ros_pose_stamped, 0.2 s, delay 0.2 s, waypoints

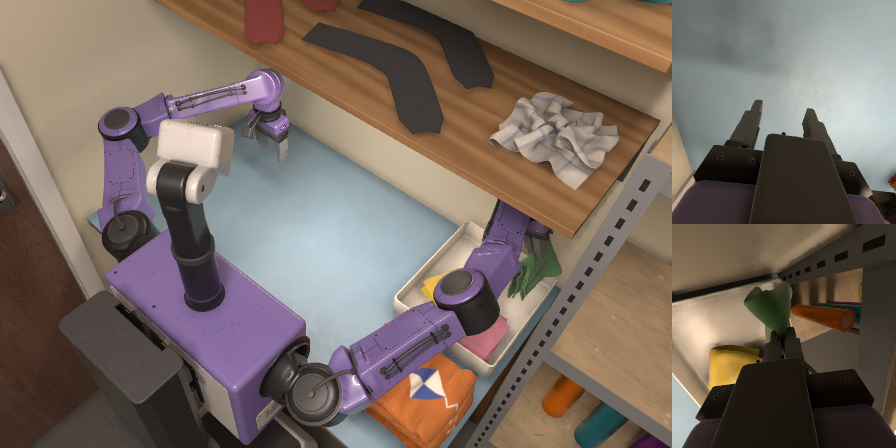R 680 -367 182, 14 -40 -91, -6 -92 39, 9. L 539 325 157, 6 0 -100, 0 -100 0, 59. Base. Camera -241 -493 1189, 51 39 -76, 64 -77 4
right_pose: {position: {x: 0.6800, y: -0.3668, z: 0.1821}, orientation: {x: 0.977, y: -0.015, z: 0.074, w: 0.202}}
right_gripper: {position: 0.0092}
left_pose: {position: {x: 0.5394, y: 0.3247, z: 0.1573}, orientation: {x: -0.999, y: -0.001, z: -0.032, w: 0.001}}
left_gripper: {position: 0.0594}
base: {forward: 0.0000, left: 0.0000, turn_left: 0.000}

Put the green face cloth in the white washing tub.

right_pose: {position: {x: 0.6808, y: -0.3891, z: 0.1547}, orientation: {x: 0.977, y: -0.014, z: 0.074, w: 0.201}}
right_gripper: {position: 0.0065}
left_pose: {position: {x: 0.5395, y: 0.3245, z: 0.1571}, orientation: {x: -1.000, y: -0.001, z: -0.031, w: 0.001}}
